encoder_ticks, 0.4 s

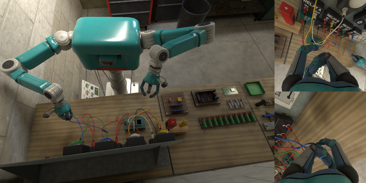R joints 75 64 -64 116 -111 78 62, 506 -226 1005, 45 6 -89, -88 -12 -45, 0, tips 0 22 80, 5 0 121, 0 -7 98, -5 0 122. L joints 125 90 -92 129 -82 66 50, 424 249 1194, 58 -18 -80, 76 -24 60, 0, tips 0 -22 80, 15 0 123, 0 8 98, -15 0 123. Torso joints 442. Base. Camera 712 187 1860, -42 1 -91, 0 100 1
2906,2782,1318,3371,789,2937,2752,0,0,22,80,5,0,121,0,-7,98,-5,0,122,3474,3071,1003,3516,1119,2803,2621,0,0,-22,80,15,0,123,0,8,98,-15,0,123,442,0,0,2048

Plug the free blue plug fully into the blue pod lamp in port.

2952,2799,1350,3297,892,2977,2660,0,0,24,85,2,0,120,0,-16,87,-2,0,120,3474,3071,1004,3516,1119,2804,2621,0,0,-23,85,15,0,123,0,17,87,-15,0,123,442,0,0,2048
